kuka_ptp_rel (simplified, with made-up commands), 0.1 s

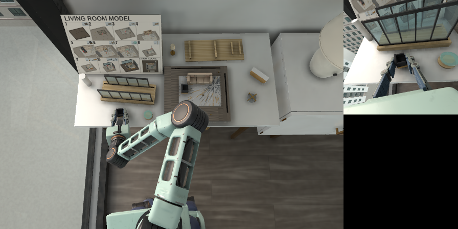R joints 27 91 45 127 9 -82 127, 518 144 28, 80 4 -60, 4 -100 0, 34. Torso joints 459. Base. Camera 172 -62 1172, 27 -3 -96, -12 -99 0

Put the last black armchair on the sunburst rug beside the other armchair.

PTP_REL {A1 0.02, A2 -0.11, A3 0.11, A4 0.09, A5 0.11, A6 -0.04, A7 -0.05}
GRIP(23.5)
